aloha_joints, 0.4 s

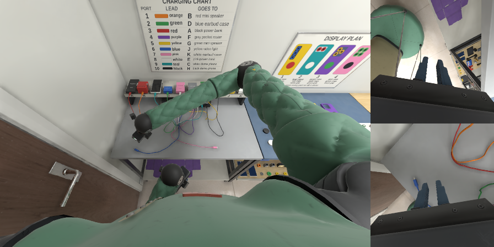R joints 76 17 -108 118 45 -65 62, 541 175 895, 26 31 -91, 77 -64 0, 19. L joints -22 10 -41 138 1 -104 80, 277 -30 812, 4 -23 -97, 63 -75 20, 21. Torso joints 802. Base. Head -9 54. Camera 130 -12 1551, 57 -10 -82, -16 -99 0
[-0.381, 0.173, -0.713, 2.401, 0.021, -1.812, 1.404, 0.19, 1.319, 0.296, -1.884, 2.055, 0.784, -1.135, 1.090, 0.17, 0.802, 0.000, 0.000, 0.000, -0.164, 0.948]

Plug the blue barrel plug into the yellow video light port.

[-0.381, 0.173, -0.713, 2.401, 0.021, -1.813, 1.404, 0.19, 1.282, 0.215, -1.937, 2.024, 0.754, -1.078, 0.995, 0.17, 0.801, 0.000, 0.000, 0.000, -0.163, 0.947]
